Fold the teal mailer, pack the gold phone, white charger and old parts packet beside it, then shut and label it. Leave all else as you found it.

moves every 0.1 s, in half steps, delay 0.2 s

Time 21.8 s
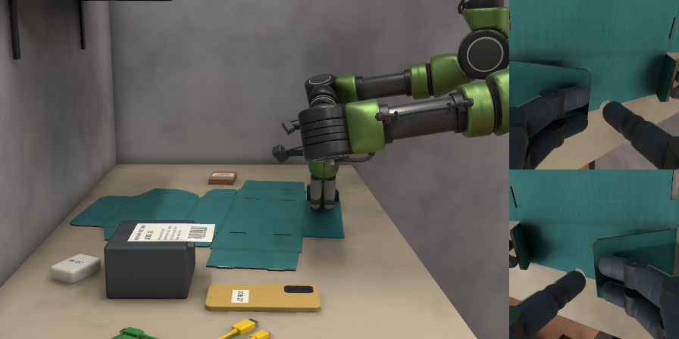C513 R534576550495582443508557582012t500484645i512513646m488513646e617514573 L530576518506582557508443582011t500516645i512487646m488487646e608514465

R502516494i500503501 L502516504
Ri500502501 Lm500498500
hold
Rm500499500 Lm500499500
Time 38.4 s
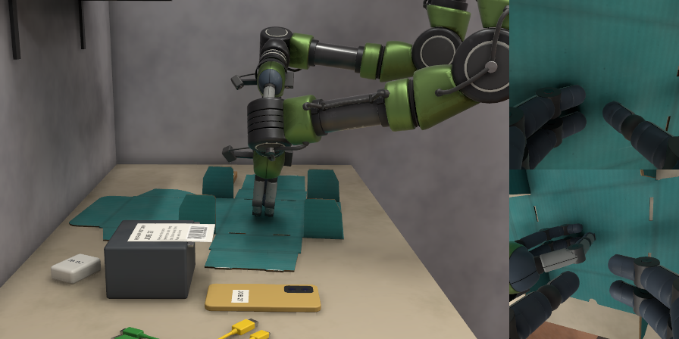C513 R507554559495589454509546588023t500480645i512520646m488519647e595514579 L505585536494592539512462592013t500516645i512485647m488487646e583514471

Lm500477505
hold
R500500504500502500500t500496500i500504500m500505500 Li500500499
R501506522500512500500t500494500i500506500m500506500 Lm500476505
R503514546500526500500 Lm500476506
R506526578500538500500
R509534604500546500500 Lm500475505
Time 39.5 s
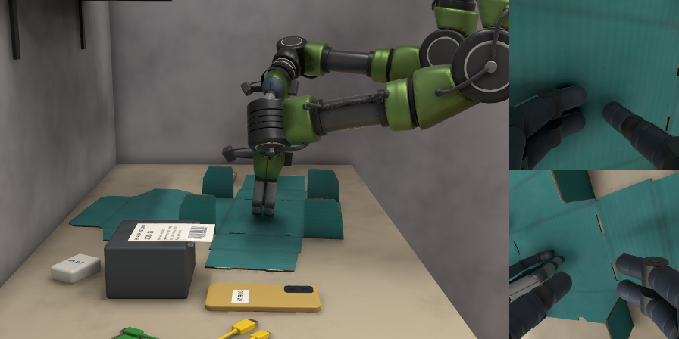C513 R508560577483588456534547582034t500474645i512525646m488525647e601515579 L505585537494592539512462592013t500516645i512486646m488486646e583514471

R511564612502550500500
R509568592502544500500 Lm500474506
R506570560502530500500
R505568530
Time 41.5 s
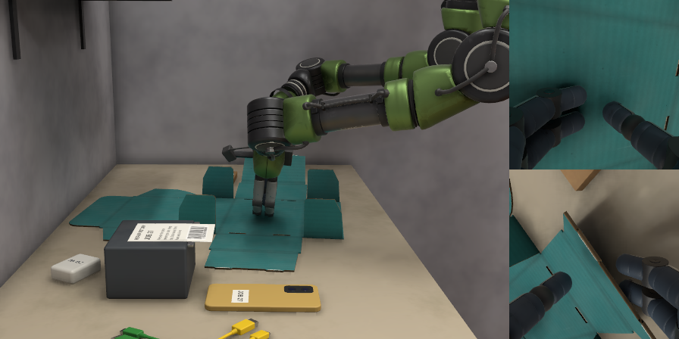C513 R508571592471589464556546569035t500474645i512525646m488526647e605515578 L505585537495592539512462592013t500516645i512486646m488486646e583514471

R495432392498450498500
R495444386498450498500m500497499
R495462388498452500500
R495476396498454500500
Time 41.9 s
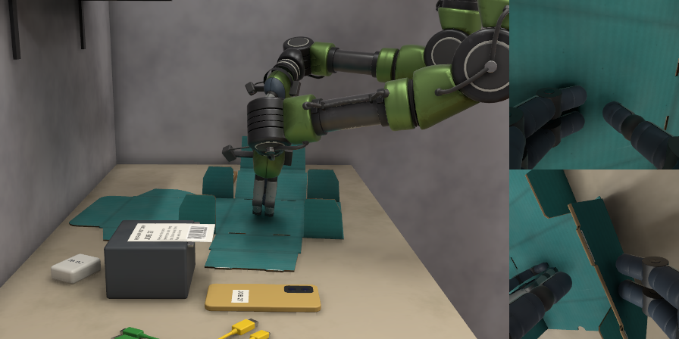C513 R507559577481589458536546581035t500474645i512525646m488526646e603515578 L505585537495592539512462592013t500516645i512486646m488486647e583514471

R497488416498462500500m500498500
R498496436498468500500
R499500462
hold
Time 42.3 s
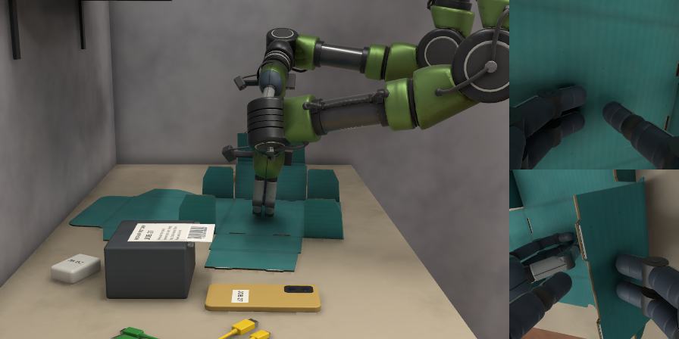C513 R507555561492589455516546587034t500474645i512525646m488525646e598514579 L505585537495592539512462592013t500516645i512486646m488486647e583514471

R500500492500496500500
Rm500500501 Lm500471505
hold
hold
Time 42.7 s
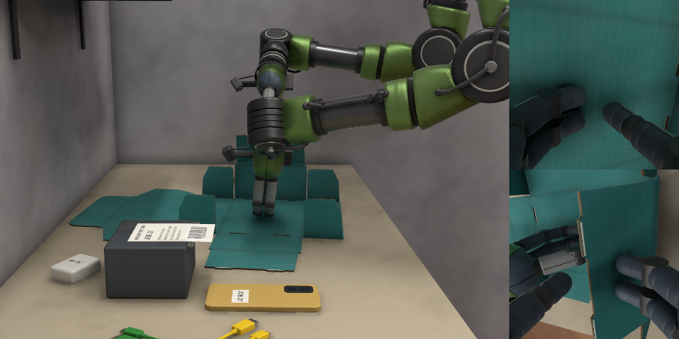C513 R507555558495589454510546588034t500474645i512525646m488524646e595514579 L505585537495592539512462592013t500516645i512486646m488486647e583514471

R504486516
R505474536
R508472564 L504512498
R511478586 L504510498
R511478592m500500499 L504508498
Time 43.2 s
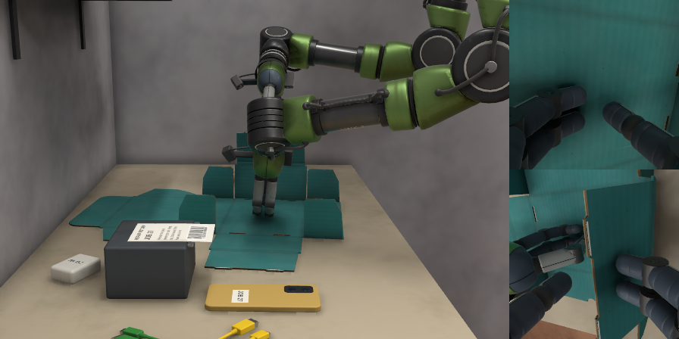C513 R507554560495589454510546588034t500474645i512525646m488525647e595514579 L505585537495592539512462592013t500516645i512486646m488486647e583514471

R511478588t500504500i500496500m500494499 L504504496m500471505
R510482564502502500500t500511500i500489500 L504500496m500471505
R505492538502504502500t500510500m500495500 L504494494
R502504506502504502500t500505500i500495500m500495500 L504478492500502502500
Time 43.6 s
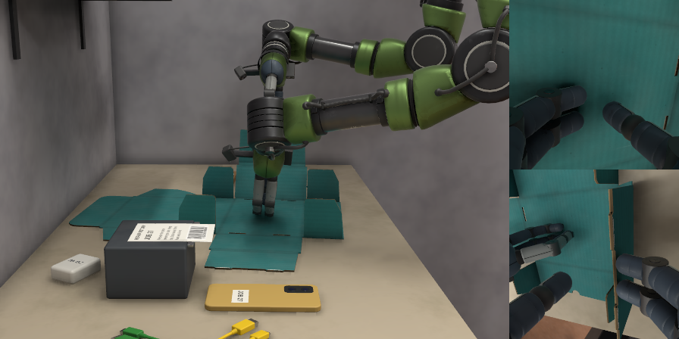C513 R509550574495589454510546588033t500474645i512525646m488524647e593513582 L505585537495592539512462592014t500516645i512486646m488485647e583514471

R499516482502504504500t500503500i500497500m500496500 L502460484m500476503
R497528458t500501500i500501500m500498500 L499454464500502500500m500483502
R498538440504502504500t500505498i500497499m500498499 L496454442500502498500m500498500
R498546424t500501500i500499500m500498500 L493464416500502496500m500519497
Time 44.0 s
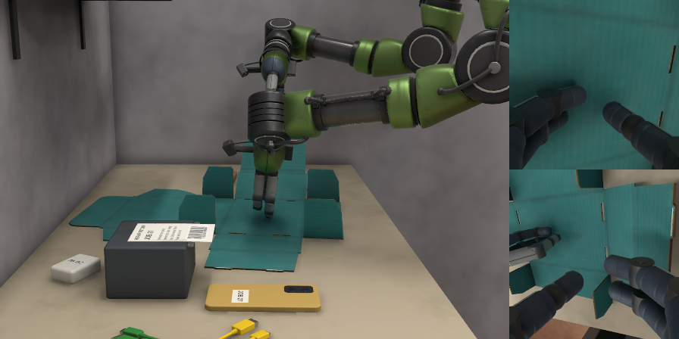C513 R509550578493589455511546588017t500483645i512516646m488518646e593514583 L505581536494592539513462592023t500516645i512486646m488466651e585514470

R497550414504500504500t500503499i500498499 L491474394502502496500m500524495
R497554406t500506498i500495499m500495499 L490484376502502494500m500520495
R497558400502498504500t500499501i500500501m500499501 L488492364502502494500m500511497
R497558396502498504500t500497501i500501501 L488500358502500492500
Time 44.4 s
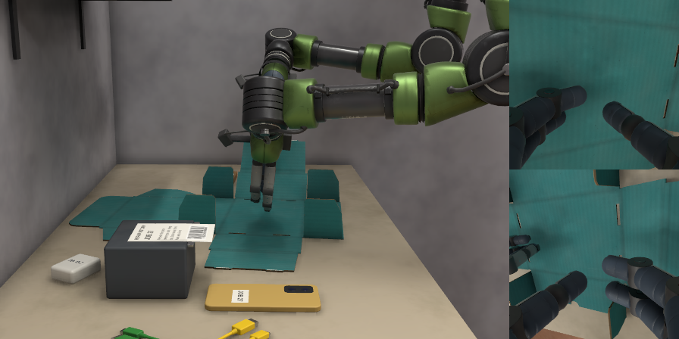C513 R508557567491589456511545589012t500486645i512515646m488516646e597514580 L504575525496592539513462591019t500516645i512486646m488474649e587514468

R497558394502498506500m500501501 L488506354502500492500
R499558396 L486510354502500492500
R499556400502498504500 L486514356500500492500
R499550408502498504500 L486516362500500494500
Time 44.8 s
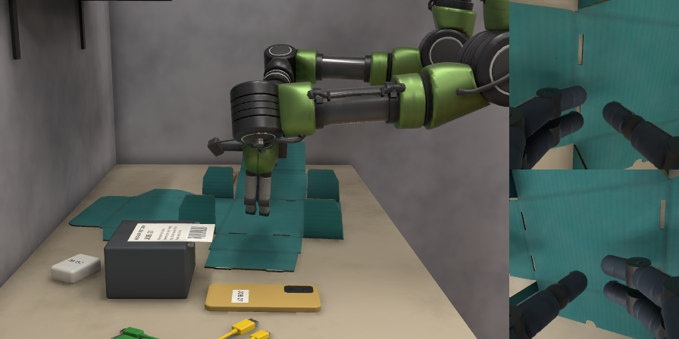C513 R507566551490590457509544590012t500485645i512514647m488514647e599514577 L502575503500591541512459591013t500516645i512486646m488485646e585514466

R499544416 L486518372500500494500
R500538428502500504500 L487520392
R502530442 L489520414500500496500
R503520462 L492514444
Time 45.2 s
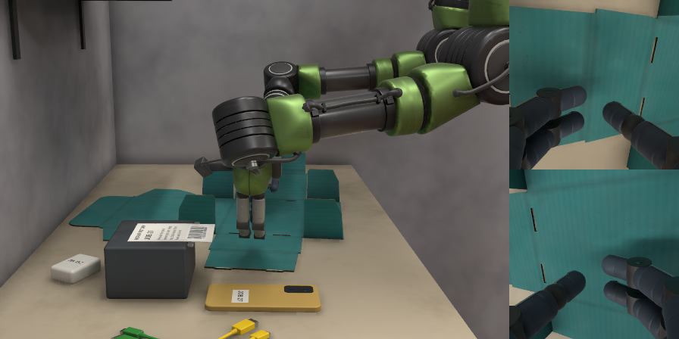C513 R506575536489590458507543590013t500484645i512515647m488514647e599514576 L500577481503591542510458590013t500516645i512486646m488485646e578513461

R503508482500500502500
hold
R502500500 L502500498
hold
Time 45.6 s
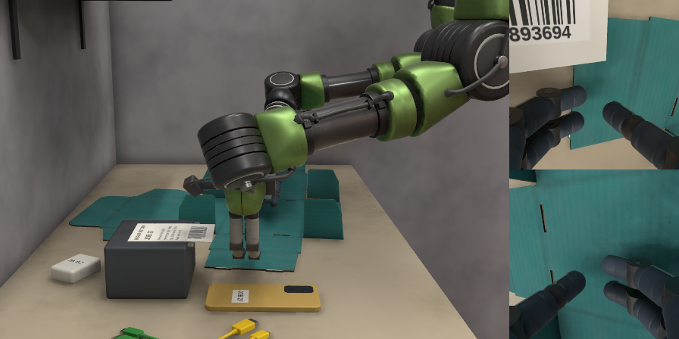C513 R506579528488590459507542591013t500484645i512515647m488514647e598514575 L498580469504590543510457590013t500516645i512486646m488485646e572511457

hold
hold
hold
L500500502
hold
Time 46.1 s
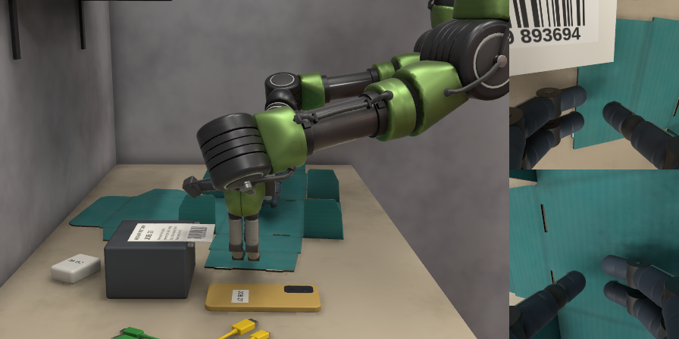C513 R506579528487590459507542591013t500484645i512515647m488514647e598514575 L498580469504590542510457590013t500516645i512486646m488485646e572511457

hold
L502500500
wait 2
R504516500500498500500 L502514500
R506532502 L502528500
R504542502 L502532500
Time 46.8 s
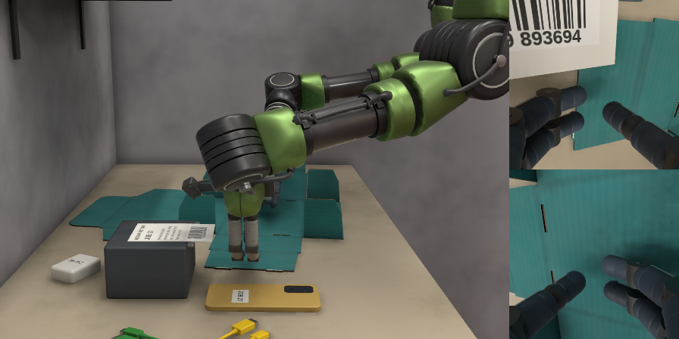C513 R506579528487590459507542591013t500484645i512515647m488514647e598514575 L498580469504590542510457590013t500516645i512486646m488485646e571511457

R504540502 L502526502
R502528500 L502516506
L502508512
Rm500503501 L504502516
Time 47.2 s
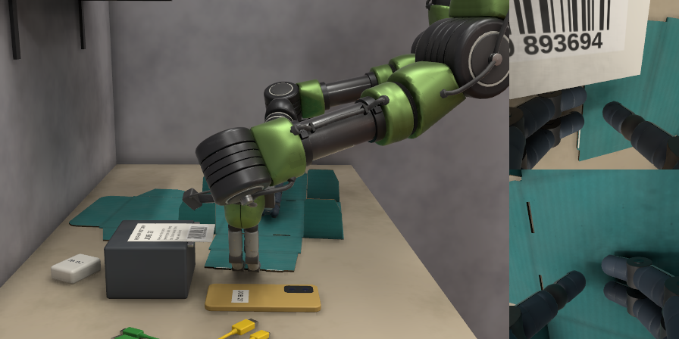C513 R507584528488590459506542591013t500484645i512515647m488514647e596514575 L498585469505590542510457590013t500516645i512486646m488485646e570510456

L504500516
Rm500505502 L504494512
Ri500502501m500506502 L504490510i500501500
R504506500m500507503 L504484510500500498500i500502500
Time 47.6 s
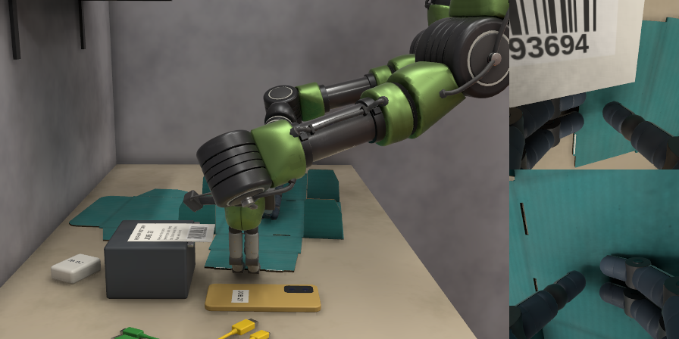C513 R507585528488590459506542591010t500484645i512513646m488511645e596514575 L498586470504591542510458590014t500516645i512484646m488484646e570510457

L502480510i500503500m500503500
Ri500503501m500508503 L504472510i500504499m500505499
L504466514i500506499
Ri500503502m500509504 L505458520i500507498m500507498
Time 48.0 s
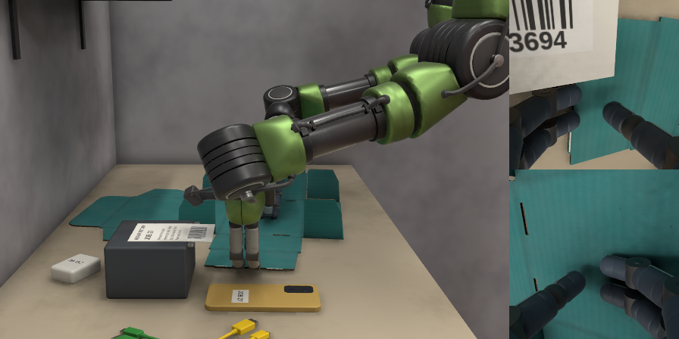C513 R507585528488590459506542591011t500484645i512513646m488511645e596514575 L498584471505591542509458590017t500516645i512482648m488482648e571511457

Rm500509504 L505454528i500508498m500508498
Ri500503502m500510504 L507452536m500509497
Rm500510504 L507454544502500500500i500509497
L508460552i500510497m500510497
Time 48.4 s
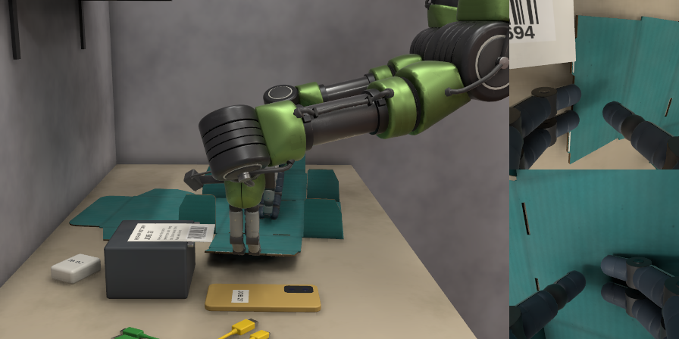C513 R507585528488590459506542591012t500484645i512514647m488513645e596514575 L498578473505591541509459591017t500516645i512481648m488481648e574512459

Rm500510504 L508464556
L510458562m500508498
Rm500511504 L510448568i500504499m500504499
L510436576i500499501m500498501
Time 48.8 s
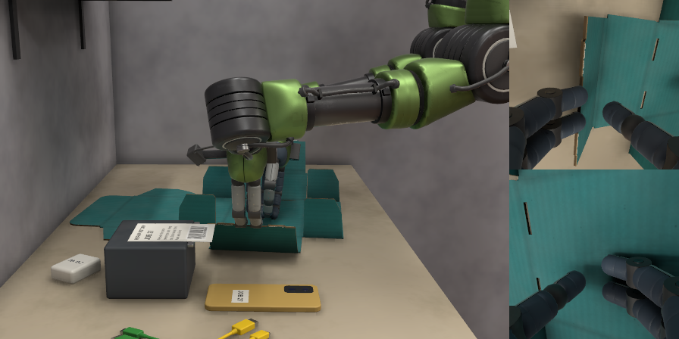C513 R507585528488590459506542591012t500484645i512514647m488513646e596514575 L499570479504591541509459591011t500516645i512488645m488488645e577513461

Ri500504501m500512505 L512432582i500495502m500495502
Rm500513505 L511440592m500494502
L511452598i500496501
L511468596
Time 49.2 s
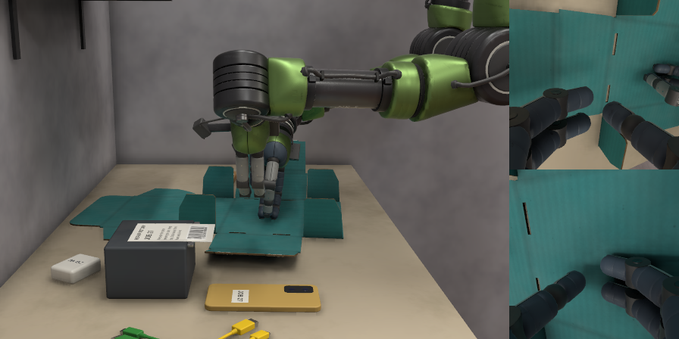C513 R507585528488590459506542591011t500484645i512514647m488513646e596514575 L500562491505591541509458590009t500516645i512490646m488490646e581514464

Rm500514504 L511480586
Rm500514505 L510488566i500499500
L507494544
Ri500504500m500515505 L503498524
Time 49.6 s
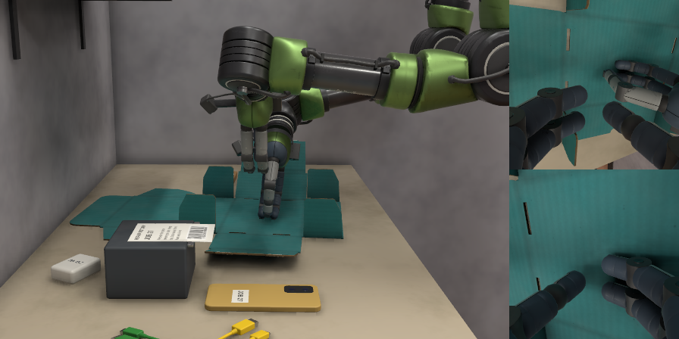C513 R507585528488590459506542591012t500484645i512515647m488513646e596514575 L502556506505591541509458590013t500516645i512486647m488486647e583514466

hold
Ri500503500m500516505 L502500504
hold
hold
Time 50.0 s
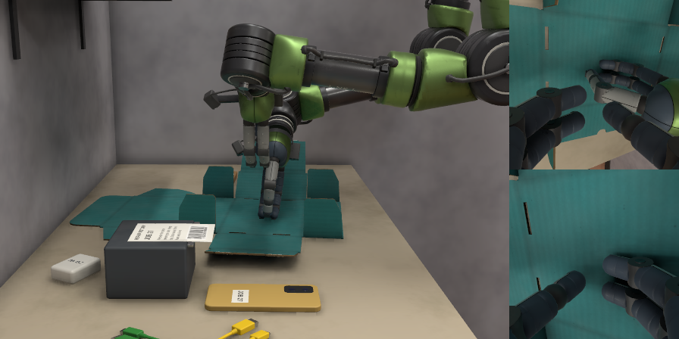C513 R507585528488590459506542591013t500484645i512516646m488513646e596514575 L502555512505591542509458590013t500516645i512485647m488486647e584514467

Ri500501501m500517505
L500500496t500505501i500496500m500495500
Ri500500501m500518505 L499506478t500511501i500489500m500489500
L497514454502500500500t500510500i500490500
L494524426
Rm500519505 L493532406
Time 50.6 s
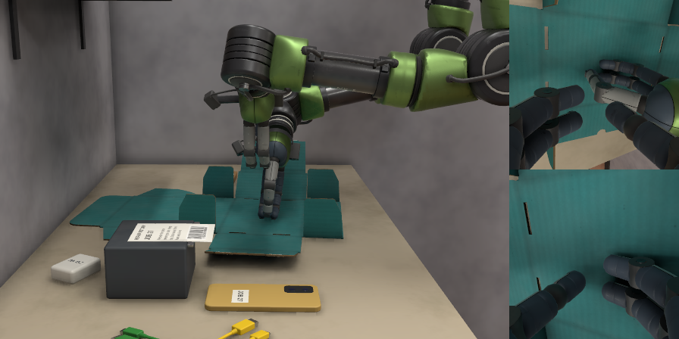C513 R507585528488590459506542590013t500484645i512516647m488513646e596514575 L502555511505591542509458590021t500520646i512482647m488482647e584514467

L491540390502500500500
L492544382504500500500
Ri500500501m500520505 L490550382
Ri500499500 L489554386504500498500
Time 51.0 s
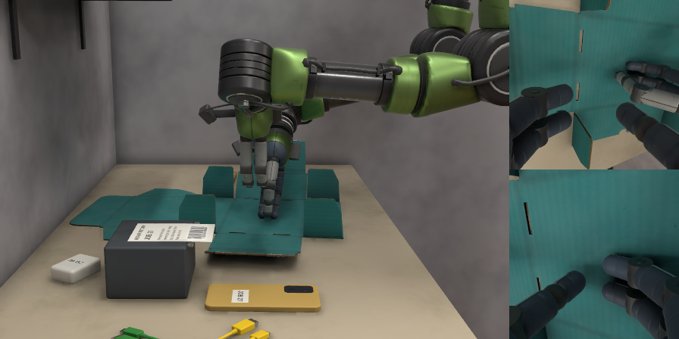C513 R507585528488590459506542590013t500484645i512515647m488513646e596514575 L501560498505590543509456590034t500526645i512475647m488475647e583514465

L487558398
Rm500520505 L487560414
L492564444
Rm500521505 L497566470
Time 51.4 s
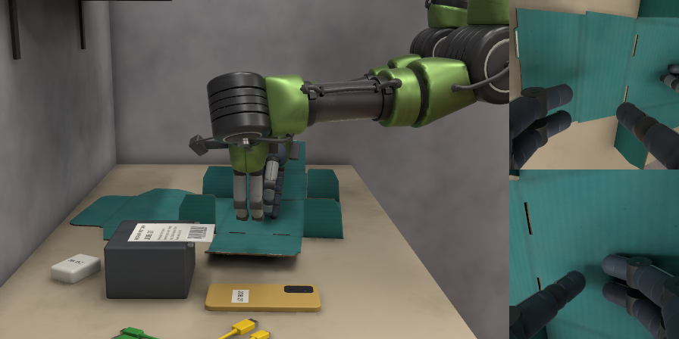C513 R507585528488590459506542590012t500484645i512515647m488513646e596514575 L499568479505589546509454588034t500526645i512475647m488475647e577513461

L500562492
L502552504
L504538514
Rm500521505 L503522520500500502500
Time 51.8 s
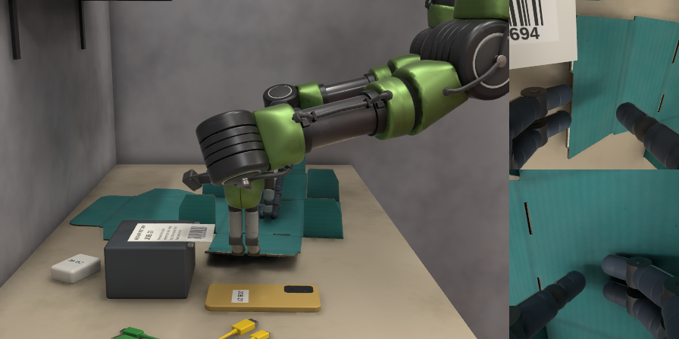C513 R507585528488590459506542591012t500484645i512515647m488514646e596514575 L498579472506589546509454588034t500526645i512475647m488475647e571511457

L503510522
Rm500522505 L503500522
L503488518
L502476514
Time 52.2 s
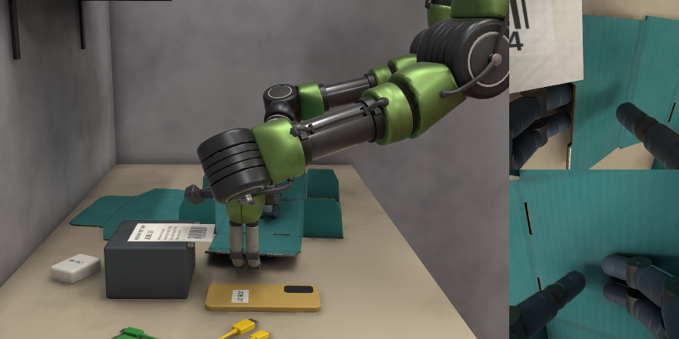C513 R507585528488590459506542590013t500484645i512515647m488514646e596514575 L498584475505589546509454588034t500526645i512475647m488475647e570511458

L502464514
Rm500522505 L501454518
L503446524
L505440530
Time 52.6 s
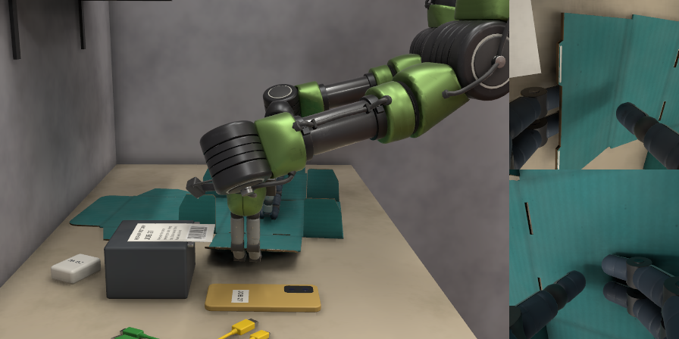C513 R506585528488590459506542590013t500484645i512515647m488514646e596514575 L499581477505589546509454588035t500526645i512475647m488475647e573511459

Rm500523505 L507432540
L506426552
L510424570
L509424586
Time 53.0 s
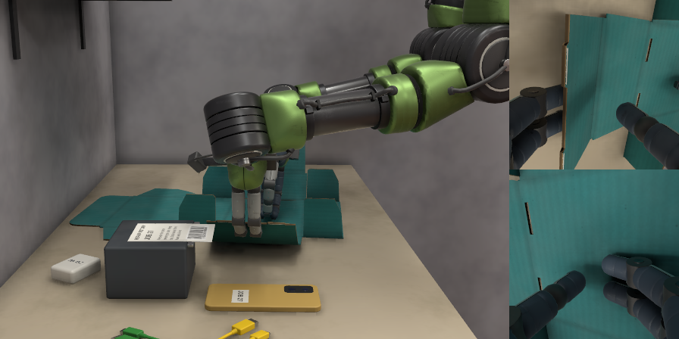C513 R506585528488590459506542590013t500484645i512515647m488514646e596514575 L499572482505589546509454588035t500526645i512474647m488474647e577512461

L513434600
L513444606
L513460602i500502499m500502499
L513474592
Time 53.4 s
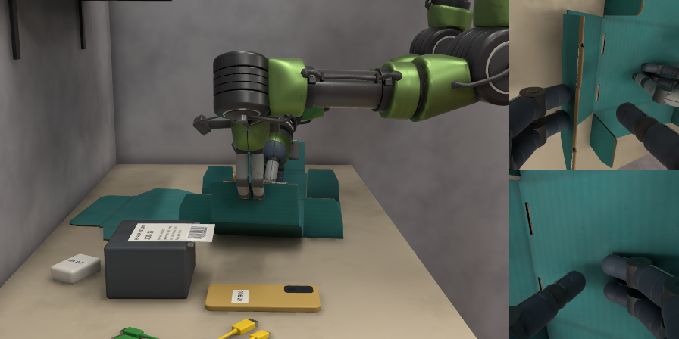C513 R506585528488590459506542590013t500484645i512515647m488514646e595514575 L500560494505589545509454589035t500526645i512474647m488474647e581513464

Rm500523505 L510484570
L507492548m500501500
L503496528
hold
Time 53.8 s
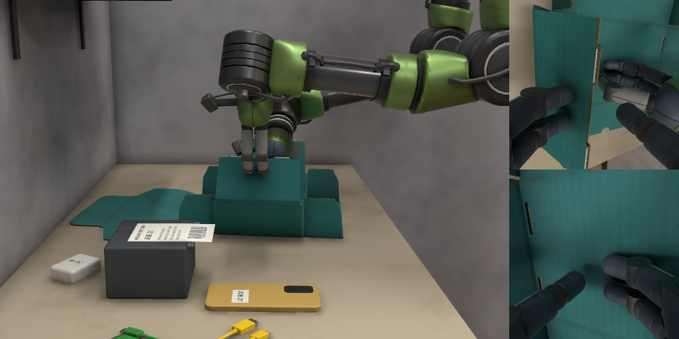C513 R506585528488590459506542590013t500484645i512515647m488514646e595514575 L502555509505589545509454588034t500526645i512475646m488475646e584514466

hold
L502500502
Rm500524505
hold
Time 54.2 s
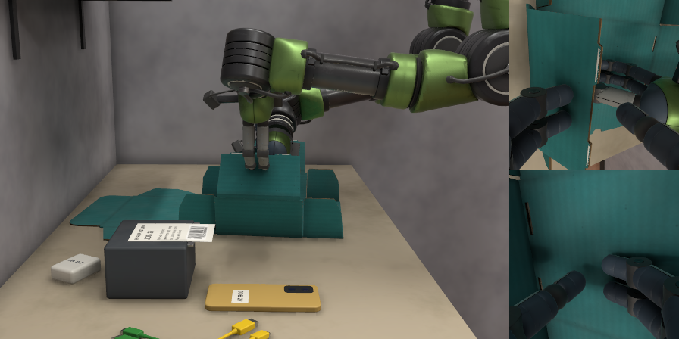C513 R506585528488590459506542590013t500484645i512515647m488514646e595514575 L502554512505589546509454588034t500526645i512475646m488475646e584514467

L500498498i500500501m500500501
L498490484
L497482466
L494484432
L491494402
L488512384
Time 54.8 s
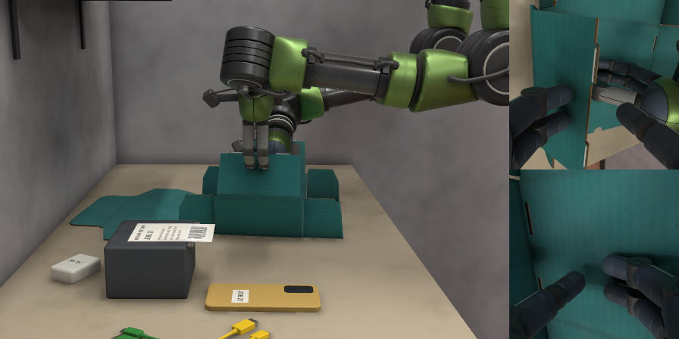C513 R506585528488590459506542590013t500484645i512515647m488514646e595514575 L502553510505589546509454588035t500526645i512475647m488475647e584514466

L488524382m500500499
L489520396
L495506414t500496500i500505499m500506499
L508490442498496500500t500489500i500506499m500510500
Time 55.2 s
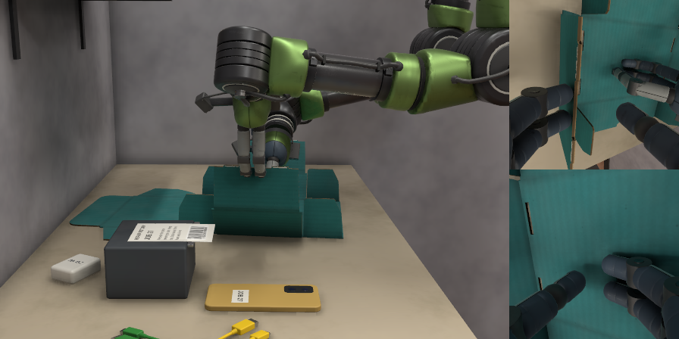C513 R506585528488590459506542590013t500484645i512515647m488514646e595514575 L500554494505588546509453588034t500526645i512475647m488475647e581514464

L525482469498494502500t500490500m500510500
Rm500525505 L550478496498492502500t500495500i500505500m500505500
L572480514500494502500t500497500i500504500m500503500
L593490529502498498500t500499500i500504500
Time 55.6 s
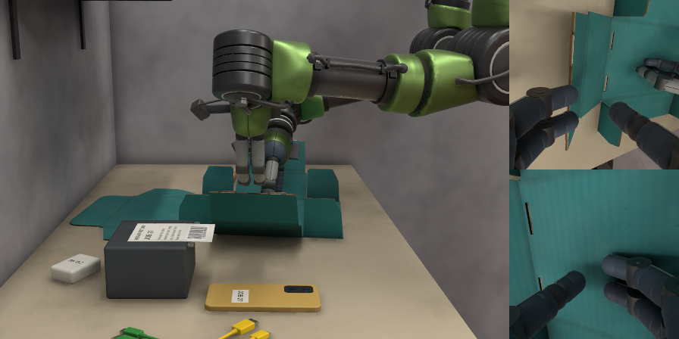C513 R506585528488590459506542590013t500484645i512515647m488514646e596514575 L501554482504589546508454588020t500518645i512480646m488482647e581513462

L607504537504502498500t500498500i500501500
L615526544506506496500t500494498i500503499m500505499
L621544546506508494500t500499500i500501500m500501500
L619562546508512494500t500501500i500502500
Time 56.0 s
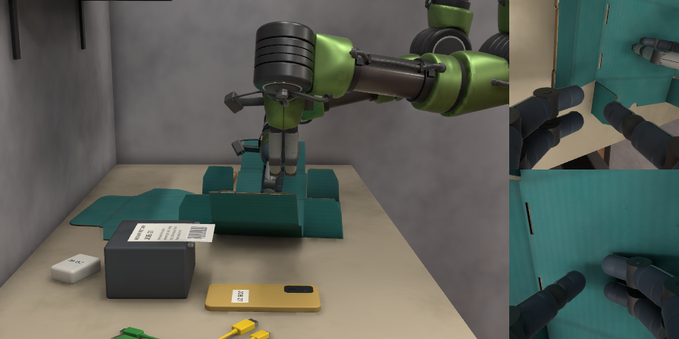C513 R506585528488590459506542590013t500484645i512515647m488515646e595514575 L513552485503588547506453588015t500516645i512484646m488485647e594515465

L617572544510514492500t500503501m500498500
L609582543512518494500
L599586545512520494500m500499500
L580586550510520496500
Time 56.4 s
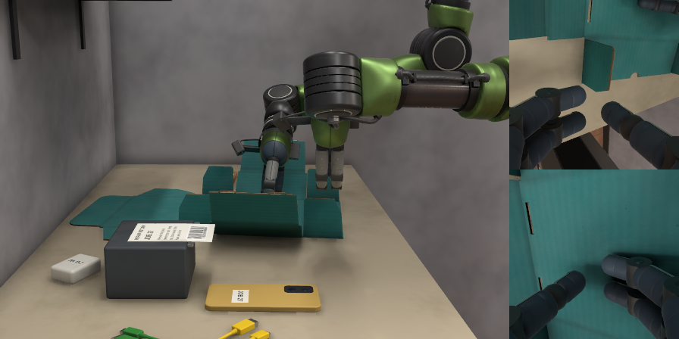C513 R506585528488590459506542590013t500484645i512515647m488515646e595514575 L532561493508586550510449586012t500515645i512485646m488486646e610514469

L560582554510518498500
L536572555510514502500
L514560552508510504500
L503540538
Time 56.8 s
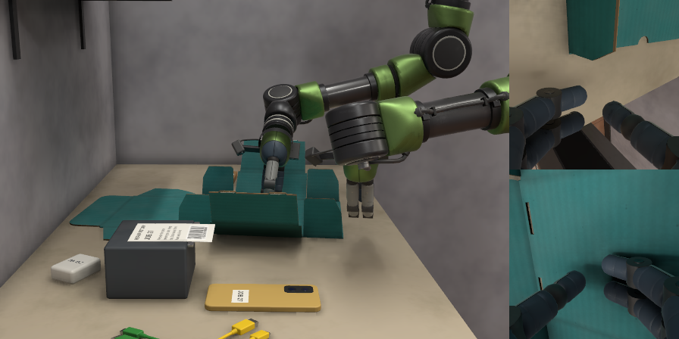C513 R506585528488590459506542590013t500484645i512515647m488515646e595514575 L546574501515583554517444581013t500515645i512486646m488486646e616513469

L499520522502504502500
hold
hold
hold
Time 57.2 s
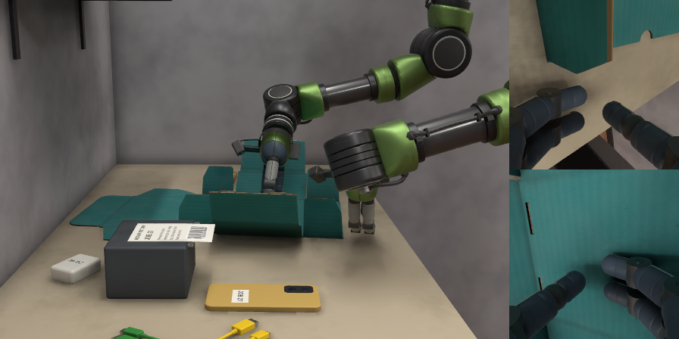C513 R506585528488590459506542590013t500484645i512515647m488515646e595514575 L548582507516581556522442578013t500515645i512486646m488486646e614513467

hold
L490502502
L480502501502500500500
L476502503
L476498503
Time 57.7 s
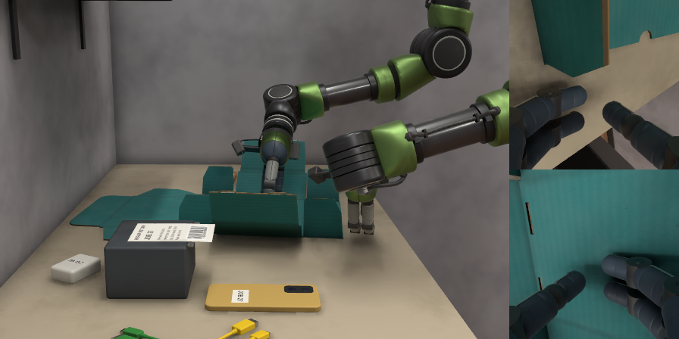C513 R506585528488590459506542590013t500484645i512515647m488515646e595514575 L548582508517581556522441578013t500515645i512486646m488486646e614513467

L478496503
L480490503500498500500
L482482503500496500500
L482472503500494502500
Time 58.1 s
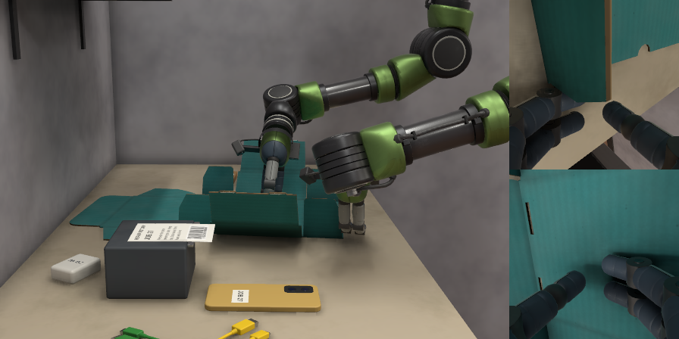C513 R506585528488590459506542590013t500484645i512515647m488515646e595514575 L544582508517581557522441577013t500515645i512486646m488486646e610514467

Rm500525505 L480466503500494502500i500499501
L476462503500492502500
L470460503500492500500
L464458505500492500500
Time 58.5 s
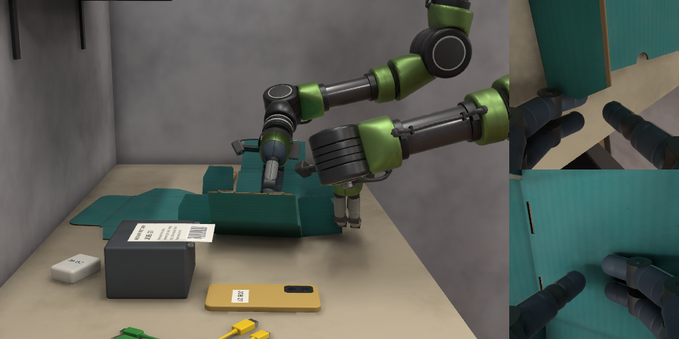C513 R506585528488590459506542590013t500484645i512515647m488515647e595514575 L542579509515581557520441578013t500515645i512486646m488486646e610514467

L458460505500490502500
Rm500524505 L452462507500488502500i500499500
L448466508500486502500
L442470508500484502500
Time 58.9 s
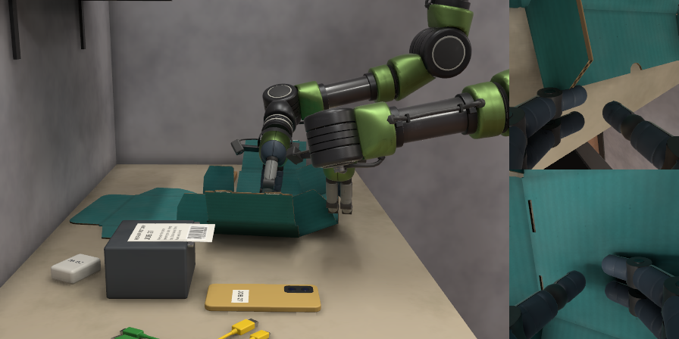C513 R506585528487590459506542590013t500484645i512515647m488516647e595514575 L537573509513581558516441579013t500515645i512486647m488486646e610514467

Rm500523505 L440478510500482502500
L438486510500482502500
L436494510500482502500i500497501
L438500508500482500500i500496501
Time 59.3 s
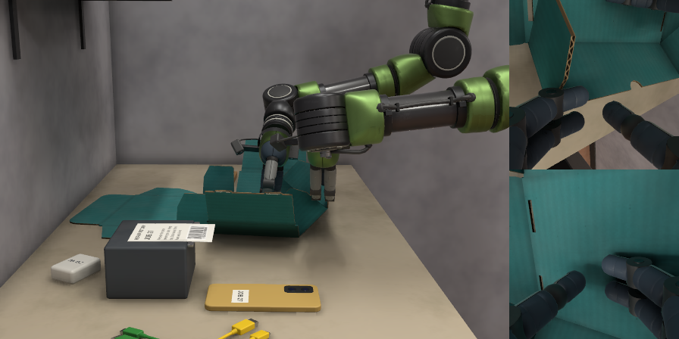C513 R506585528487590459506542590013t500484645i512515647m488515647e595514575 L529568510508581558510441580012t500515645i512487646m488486646e607514466

L444506508500482500500i500495501
L450510508500484500500
R508512500 L464512507500488500500i500494502
R508510500m500522505 L474512505502492500500i500494502
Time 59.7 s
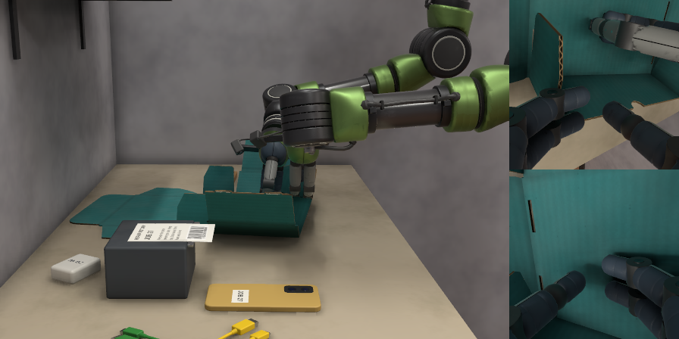C513 R506585528487590459506542590013t500484645i512515647m488515647e595514575 L519567511502581559502441581012t500515645i512488646m488486646e602515466

R508508500 L486512506i500494502
R508506500 L494512506i500494502m500498501
R508502500m500521505 L500512506500498502500
R508494502 Lm500496502
